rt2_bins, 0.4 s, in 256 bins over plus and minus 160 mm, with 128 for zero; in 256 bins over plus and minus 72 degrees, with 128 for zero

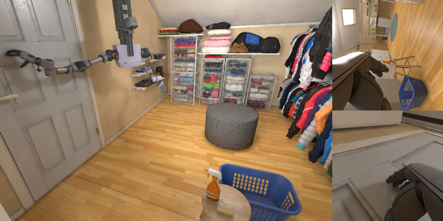R 266 -991 1279, -49 -84 -23, 27 -39 88, 96, tips 15 -12 123, 26 104 125, 5 106 126, -16 107 121, -40 103 103. L 307 328 805, 64 34 -69, -60 78 -17, 96, tips 15 12 123, 26 -105 124, 5 -106 125, -16 -106 122, -40 -102 103. Base. Camera 1984 -701 1394, -78 48 -40, 53 84 -2

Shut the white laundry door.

0 166 156 126 129 128 129 0 128 128 128 128 126 129 128 127 128 128 127 128 128 128 128 141 126 129 125 130 130 0 128 128 128 128 128 128 128 128 128 128 128 128 128 128 128 128 128 128
